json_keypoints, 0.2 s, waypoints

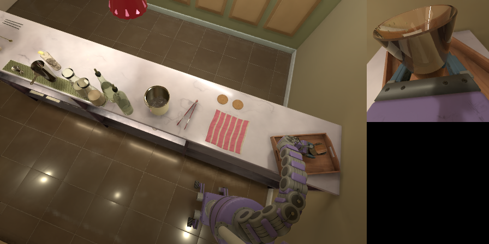R 605 -506 95, -4 -96 -29, -100 5 -1, 80. Base. Camera 158 462 1339, 34 3 -94, 21 -98 5
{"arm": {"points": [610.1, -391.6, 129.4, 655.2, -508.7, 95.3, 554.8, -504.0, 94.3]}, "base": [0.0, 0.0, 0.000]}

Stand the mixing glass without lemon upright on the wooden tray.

{"arm": {"points": [609.7, -391.0, 124.1, 650.0, -507.9, 90.0, 559.3, -503.7, 89.1]}, "base": [0.1, -0.1, 0.000]}
